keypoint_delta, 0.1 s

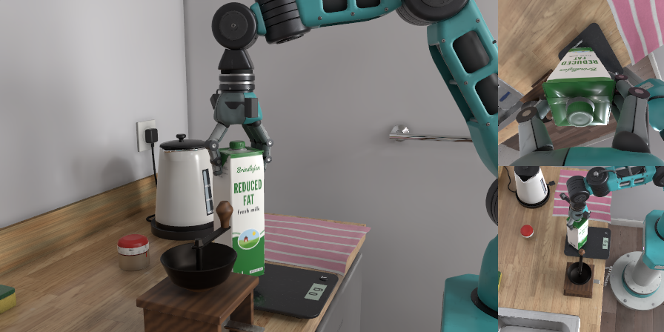R -21 162 802, -1 100 -1, 85 1 53, 60, tips 0 -38 122, 19 37 123, 0 37 123, -19 36 123. Camera 395, 0 20 98, 100 1 0

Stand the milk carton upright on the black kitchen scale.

R530504500513500508487500492t500535490i500477496m500479496r500478496
